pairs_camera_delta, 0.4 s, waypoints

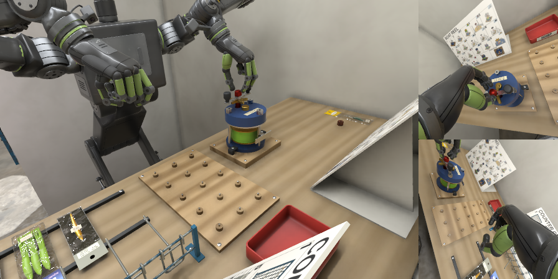R -161 -63 487, 6 87 50, 99 2 -16, 13, tips 18 27 106, 18 67 108, 6 43 74, -10 40 66, -22 39 60. L 83 -151 694, 7 87 48, -89 -17 43, 20, tips 15 -29 124, 23 -65 125, 7 -64 125, -10 -40 66, -21 -39 59. Base. Camera 408, -7 -87 -49

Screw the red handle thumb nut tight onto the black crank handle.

R: position x=-1 y=+1 z=-1 rotation rx=+0.1 ry=+0.0 rz=-0.1 grip=+1 thumb thumb_x=+0 thumb_y=-1 thumb_z=+0 index index_x=+0 index_y=+1 index_z=+0 middle middle_x=+0 middle_y=+0 middle_z=+0 ring ring_x=+0 ring_y=+0 ring_z=+0 little little_x=+0 little_y=+0 little_z=-1 | L: position x=-2 y=+7 z=+3 rotation rx=-1.6 ry=-24.8 rz=-14.1 grip=-1 thumb thumb_x=+0 thumb_y=-1 thumb_z=+0 index index_x=+0 index_y=+0 index_z=+0 middle middle_x=+0 middle_y=+0 middle_z=+0 ring ring_x=+0 ring_y=+0 ring_z=+0 little little_x=+0 little_y=-1 little_z=+0 | base forward=+0 left=+0 turn_left=+0.0
